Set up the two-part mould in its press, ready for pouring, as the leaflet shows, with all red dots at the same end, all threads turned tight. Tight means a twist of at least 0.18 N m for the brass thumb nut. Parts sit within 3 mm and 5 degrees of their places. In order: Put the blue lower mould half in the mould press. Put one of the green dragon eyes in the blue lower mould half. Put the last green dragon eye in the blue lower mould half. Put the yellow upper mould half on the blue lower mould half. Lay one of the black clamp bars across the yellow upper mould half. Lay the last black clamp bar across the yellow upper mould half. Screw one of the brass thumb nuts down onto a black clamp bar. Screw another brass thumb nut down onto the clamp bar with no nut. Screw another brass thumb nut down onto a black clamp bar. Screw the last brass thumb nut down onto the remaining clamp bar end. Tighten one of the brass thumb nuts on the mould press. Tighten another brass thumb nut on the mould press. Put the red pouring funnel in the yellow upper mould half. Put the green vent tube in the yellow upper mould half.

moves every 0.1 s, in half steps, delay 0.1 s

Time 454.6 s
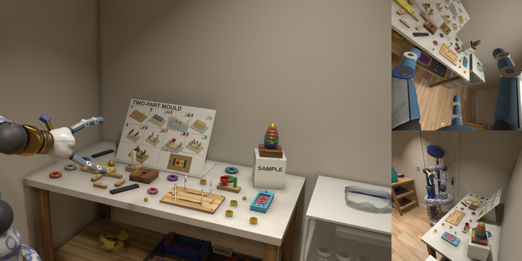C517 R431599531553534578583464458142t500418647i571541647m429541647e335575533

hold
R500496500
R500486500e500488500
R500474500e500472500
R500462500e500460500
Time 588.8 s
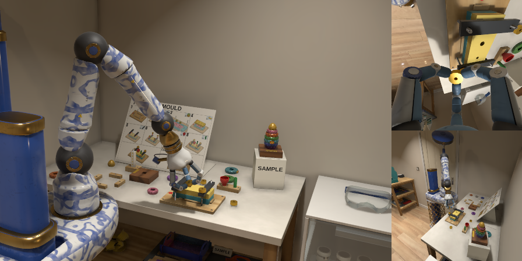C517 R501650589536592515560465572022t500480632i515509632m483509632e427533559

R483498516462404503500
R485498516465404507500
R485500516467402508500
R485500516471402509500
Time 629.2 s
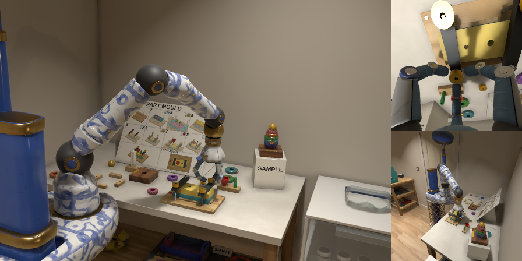C517 R521657613500600500434500575033t500475633i521512632m478512633e472557561

R500500500500380502500
R500500500500382500500
R500500500500382500500
R500500500500382500500
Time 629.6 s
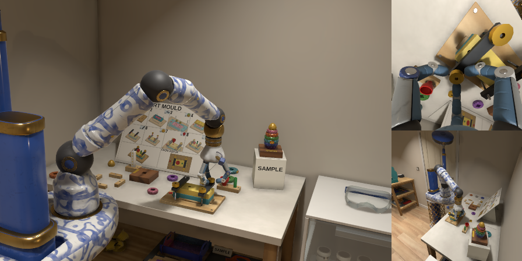C517 R521657613500600500400500498033t500475633i521512632m478512633e476560556

R500500500500390500500
R500500500502430500500e515518478
R500500500500472502500
hold
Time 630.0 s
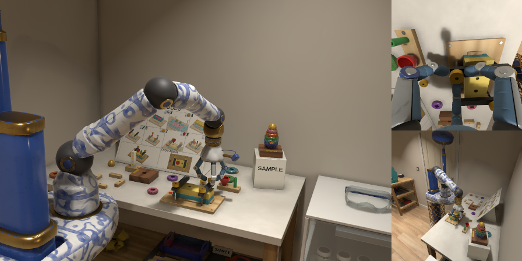C517 R522657613500600501421501438033t500475633i521512632m478512633e479563551

hold
hold
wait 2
R498500500
hold
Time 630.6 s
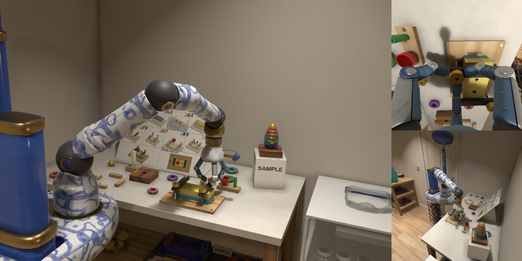C517 R521657613500600500421500438033t500475633i521512632m478512633e479564552

hold
hold
R500500500500502500500t500506500i496498500m504498500
R500500500500504500500
R500500500500506500500i496498500m504498500
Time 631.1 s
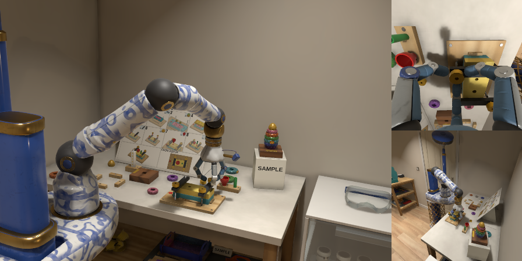C517 R521657613500600500421500439029t500478633i520511632m480511633e479563552

R500500500500516500500t500500499i499499499m501499499
R498500499500552500500t500502498i495497497m505497497
R498500500500592498500t500503497i494497496m506497496
R500498500500610498500i495498497m504498497
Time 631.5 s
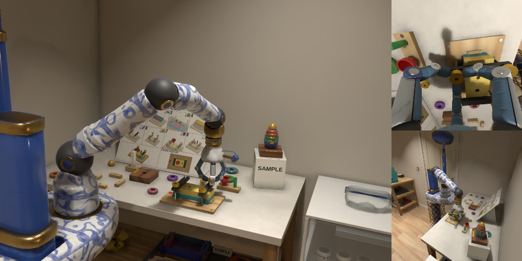C517 R521657613500600501407500462023t500479632i517509632m483509631e477561554

R500498500500614500500t500504498i494498497m504498498
R500498500500614500500t500505497i493497496m505497497
R500498500500614498500t500506497i492496496m506496496
R500498498500614498500t500507497i492495495m508495495
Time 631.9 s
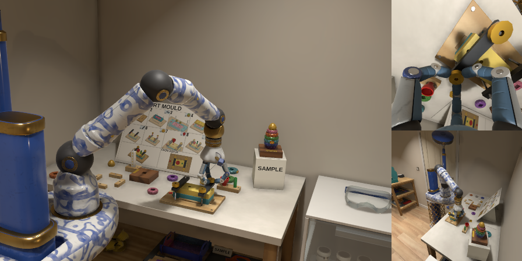C517 R521658613500600500410500543022t500480631i516509631m484509631e473557561

R500498500500614500500t500507496i491495494m509495494
R500498500500614500500e487490522
R500498500500614500500i492495495m508495495
R500498498500614500500t500505497i493495495
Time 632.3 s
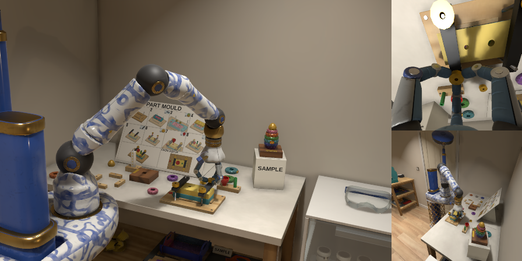C517 R521658613500600500481500598021t500481631i516509631m484509631e470555566

R498498499500614500500m507496495
R498498499500614500500i494496496m507496496
R498498499500614500500
R498498499498614500500
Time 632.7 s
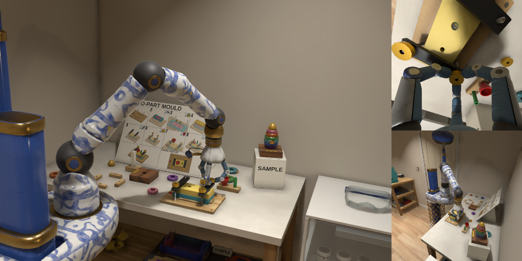C517 R521658613500600501552500586021t500481631i516509631m484509631e466553572

R498498500498614500500
R498498500500614500500e486496520
R498498499500614498500
R498498499500614498500
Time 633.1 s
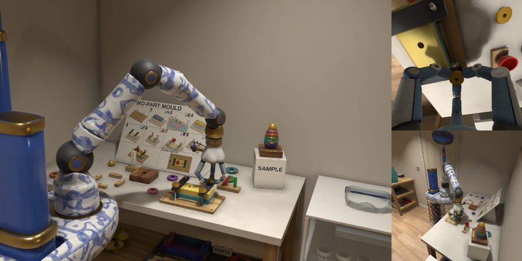C517 R521658613499600501598501519022t500481631i516509631m484509631e464552577

R498498500500614500500
R498498500500614500500
R498498500500614500500
R498498500500614500500t500504498m506495496
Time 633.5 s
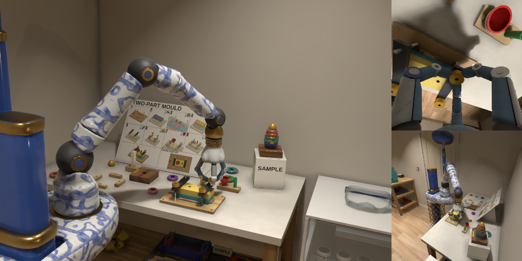C517 R521658613499600501580501440022t500481631i517509631m484510631e461552582

R498498500500614500500e488500519
R498498500498614500500
R498498500498614500500
R498498500498614499500
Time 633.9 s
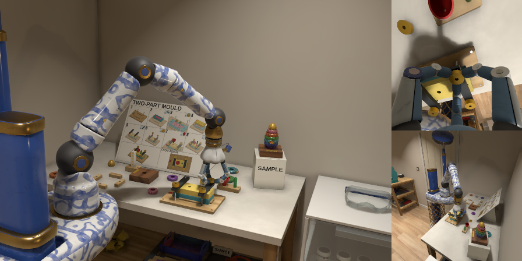C517 R521658613499600501509501400022t500481632i517509631m484509631e458553587

R498498500500614498500
R498498500500614498500
R500498500500606500500
R500498500500568500500
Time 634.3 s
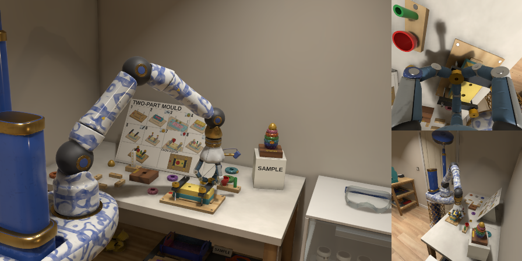C517 R521659613499600501426500432022t500480632i517509631m484509631e455554593

R500498500500526500500
hold
R500498500498500500500t500502498i496498498m502497497
hold
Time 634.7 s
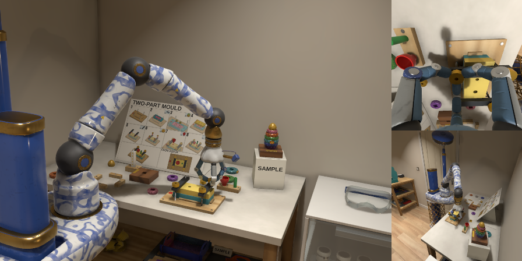C517 R521659613499600501419500441022t500480632i517509631m484509631e454554594

hold
Rt500503498m504496497
Rt500504498i495497497m505496497
hold
R500496500
Rt500504498
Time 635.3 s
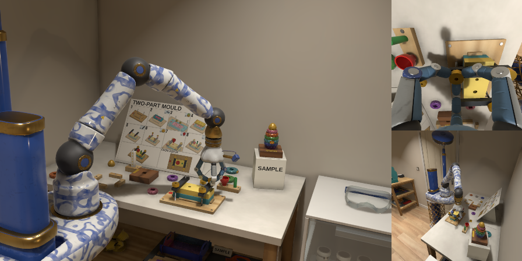C517 R521658613499600501419500441022t500480632i517509632m483508631e454554594

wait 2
R500496500500498500500t500502499i497498498m502498498
R500496500500492500500t500499500i499500500m501500500
R500498500500472500500i501500500m499500500e504494485
R500498500500448500500t500498500i502501500m499501500
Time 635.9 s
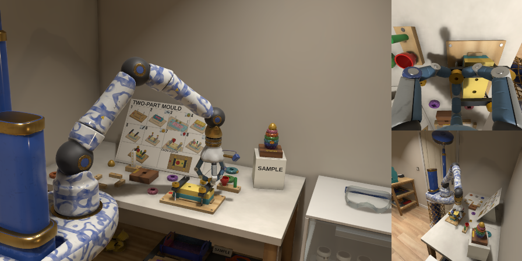C517 R521658613499600501425500434024t500479632i518510632m483509631e455554593

R500498500500418500500t500498500m498501500
R500500500500396500500t500497500i503501500m497502500
R500500500502384501500
R500500500500382502500i502501500
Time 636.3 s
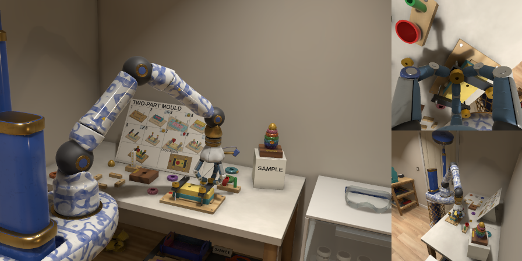C517 R521658613499600501485501401030t500476632i520511632m480510631e457553588

R500500500500382500500i501501500m499501500
R500500500500382500500m499502501
R500500500500382502500
R500500500500382502500t500500501i500501501
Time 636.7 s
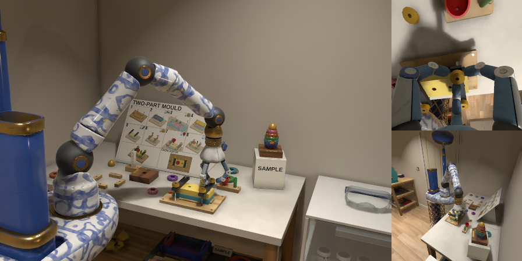C517 R521658613499600500566501425032t500475632i521511632m479512632e460552583

R500500500500382502500
R500498498502382500500e517500467
R500498500502382500500
R500498500500382500500
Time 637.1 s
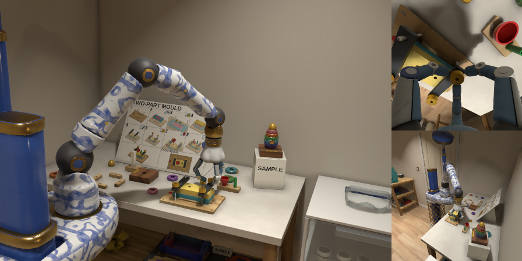C517 R521658613500600501600500501033t500475633i521512633m479512632e463552577

R500500500500382500500
R500500500500382502500
R500500500500382502500
R500500500500382500500
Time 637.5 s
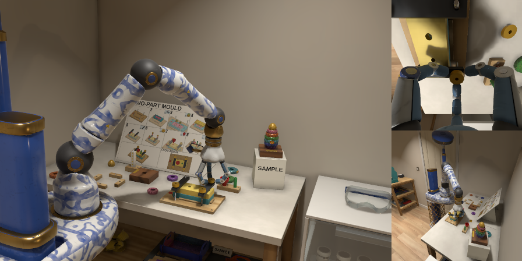C517 R521657613499600500564500577033t500475633i521512633m479512632e466553572

R500500500500382500500e519506469
R500500500500382500500
R502500500500382500500
R498500500500382500500
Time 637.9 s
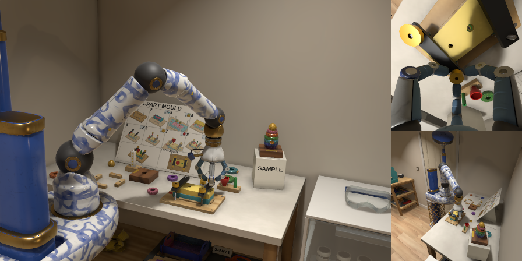C517 R521657613500600500482500598033t500475633i521512633m479512632e470555566

R498500500500382500500
R500500500500380502500
R500500500500382502500
R500500500500382500500e519518469
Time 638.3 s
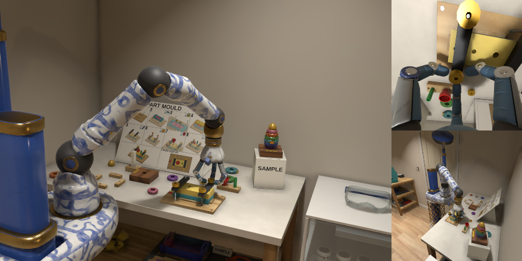C517 R521657613500600500414500550033t500475633i521512633m479512632e473557560

R500500500500382500500
R500500500500382500500
R500500500500382500500
R498500499500390500500
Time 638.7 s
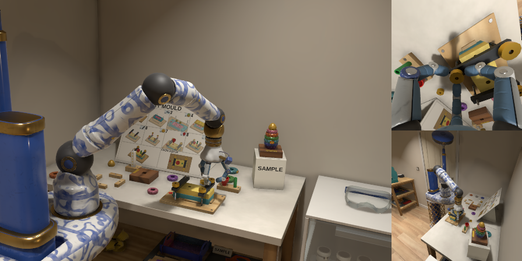C517 R521657613500600500406500467033t500475633i521512633m479512632e477561554

R500500500502430500500
hold
R500500500500496500500
hold
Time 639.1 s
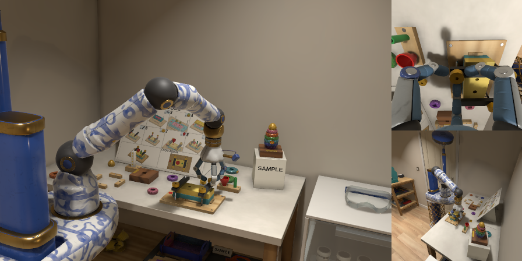C517 R521657613500600501421501439033t500475633i521512633m479512632e478563552

Rt500503500i497498500m502499501
R500498500500502500500t500505500i495497500m504498501
R500498500500504500500t500505500m504497500
R500500500500506500500t500501499i498499498m502499498
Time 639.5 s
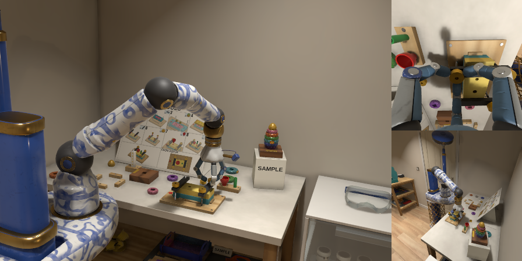C517 R521657613500600501420501440025t500479633i518510633m482511633e478563552

R500500500500516500500t500502497i495497496m505497496
R500500500500554500500t500504497i493496495m506497496e496494507
R500500500500592500500
R500498500500610500500t500504498i493496496m505496497
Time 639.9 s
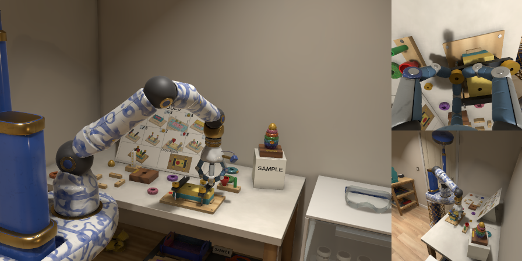C517 R521657613500600501404500473022t500480631i517510632m484510631e477561554

R500498500500614500500t500505497i492496495m506496496
R500498500500614500500t500506497i491495494m507495495
R500498500500614500500t500507497i490494494m509495495
R500498500500614500500
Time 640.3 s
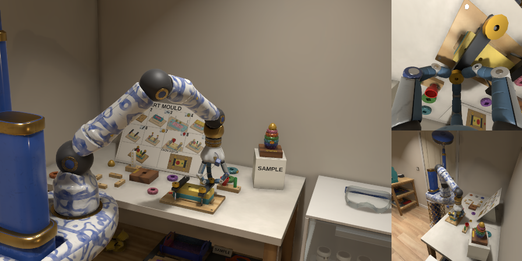C517 R521658613500600501415500553021t500481631i516509632m484509631e473557560

R500498500498614500500i491495494
R500498500498616500500t500506497i491495495m508496495
R498498500500614500500t500505497i492496495m507496495e485492522
R498498500500614500500i493496496m506496496
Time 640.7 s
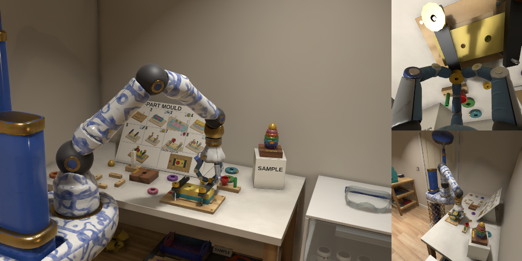C517 R521658613500600500483500599021t500481632i516509632m484509631e469555566

R498498500500614500500t500504498
R498498500500614500500i494496496
R498498499500614500500m506497496
R498498500498614500500
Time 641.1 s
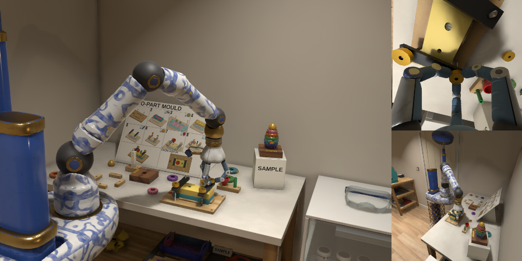C517 R521658613499600501562500579022t500481632i516510632m484509631e466553572

R498500500498614500500t500503498
R498500500500614498500
R498498500500614498500e488494519
R498498500500614500500
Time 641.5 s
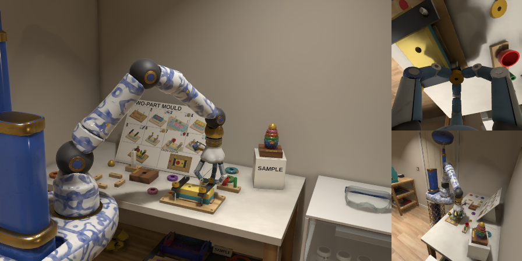C517 R521658613499600500600501507022t500480632i516510632m483510631e463553577

R498500500500614500500t500504498
R498498500500614498500m507496496
R498498500500614500500
R498498500500616500500m507495495
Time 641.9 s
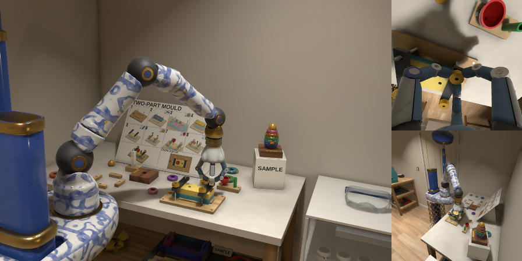C517 R521658613499600501572501431022t500481632i516510632m484510631e461552582

R498498500498614500500
R498498500498614500500
R498500500500614498500e487504522
R498500500500614498500
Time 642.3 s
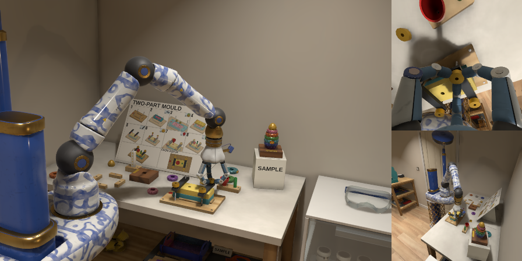C517 R521658613499600501497501400022t500481632i517510632m484509631e458553588

R498498500498614500500m506496496
R500498500498614500500
R500498500500606500500
R500498500500568500500
